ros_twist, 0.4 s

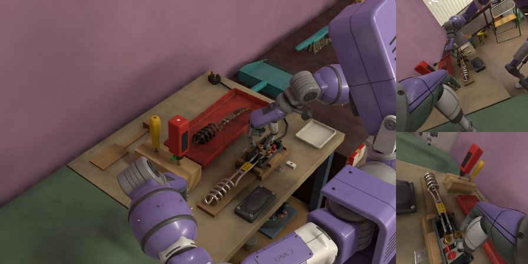R 487 -93 906, 0 1 -100, 73 68 1, 11, tips 15 28 124, 15 65 126, 6 43 74, -10 41 66. L 435 324 984, 1 0 -100, -23 97 0, 66, tips 15 8 124, 16 -102 125, 6 -43 74, -10 -40 66. Base. Camera -154 909 1926, 51 -57 -64, -74 -68 2

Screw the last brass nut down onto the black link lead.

right_twist: {linear: {x: -0.006, y: 0.002, z: 0.005}, angular: {x: -0.01, y: 0.01, z: 0.59}}
right_gripper: {position: 0.010}
right_thumb: {thumb_x: 0.000, thumb_y: 0.000, thumb_z: 0.000}
right_index: {index_x: 0.000, index_y: 0.000, index_z: 0.000}
right_middle: {middle_x: 0.000, middle_y: 0.000, middle_z: 0.000}
right_ring: {ring_x: 0.000, ring_y: 0.000, ring_z: 0.000}
left_twist: {linear: {x: 0.000, y: 0.000, z: 0.000}, angular: {x: 0.00, y: 0.00, z: 0.00}}
left_gripper: {position: 0.066}
left_thumb: {thumb_x: 0.000, thumb_y: 0.000, thumb_z: 0.000}
left_index: {index_x: 0.000, index_y: 0.000, index_z: 0.000}
left_middle: {middle_x: 0.000, middle_y: 0.000, middle_z: 0.000}
left_ring: {ring_x: 0.000, ring_y: 0.000, ring_z: 0.000}
cmd_vel: {linear: {x: 0.000, y: 0.000}, angular: {z: 0.000}}
